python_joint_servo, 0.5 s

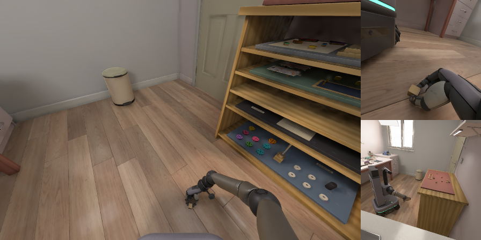R joints 52 29 78 55 -41 -57 -72, 370 -56 13, -56 12 -82, 21 98 0, 8, tips 13 24 104, 13 53 105, 5 37 57, -8 34 51. Torso joints 145. Base. Head 0 40. Camera 135 -1 827, 76 0 -64, 0 -100 0
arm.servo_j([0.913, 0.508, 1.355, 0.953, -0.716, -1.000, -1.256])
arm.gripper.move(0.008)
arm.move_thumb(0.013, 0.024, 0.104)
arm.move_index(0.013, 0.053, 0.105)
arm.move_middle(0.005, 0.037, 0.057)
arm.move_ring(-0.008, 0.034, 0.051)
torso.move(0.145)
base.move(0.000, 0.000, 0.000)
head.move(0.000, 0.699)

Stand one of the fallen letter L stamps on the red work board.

arm.servo_j([0.939, 0.568, 1.378, 1.068, -0.767, -0.987, -1.183])
arm.gripper.move(0.000)
arm.move_thumb(0.013, 0.026, 0.103)
arm.move_index(0.013, 0.050, 0.104)
head.move(0.001, 0.700)
